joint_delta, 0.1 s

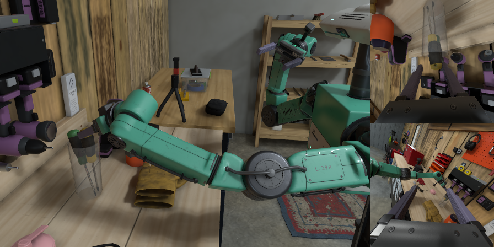R joints 34 44 44 138 -66 88 -14, 260 -140 380, 57 82 -7, 77 -50 39, 80. L joints 78 18 -36 40 -108 55 151, 740 78 212, 72 -51 -48, 55 83 -6, 50. Torso joints 831. Camera 405 779 529, 11 -92 -37, -99 -13 1

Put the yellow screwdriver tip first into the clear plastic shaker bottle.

R500500501500500500501500 L487573500624504554569512
